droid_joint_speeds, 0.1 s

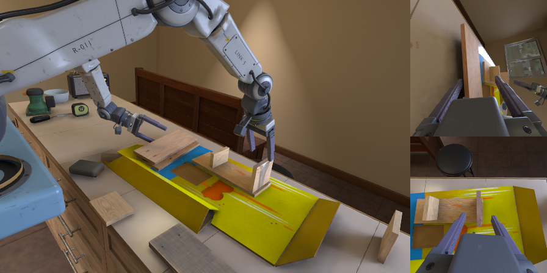R joints 9 55 75 10 27 -12, 911 -267 160, 42 1 -91, -7 -100 -4, 60. L joints 22 79 78 96 65 -75, 859 180 65, 57 -74 -36, 9 -38 92, 77. Torso joints 879. Camera 290 -596 494, 68 62 -40, 70 -71 8

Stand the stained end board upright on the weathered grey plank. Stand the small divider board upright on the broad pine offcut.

[0.01, 0.10, -0.12, 0.08, 0.04, -0.34, 0.25, 0.00, 0.00, 0.01, 0.00, 0.00, 0.00, 0.04, 0.000]
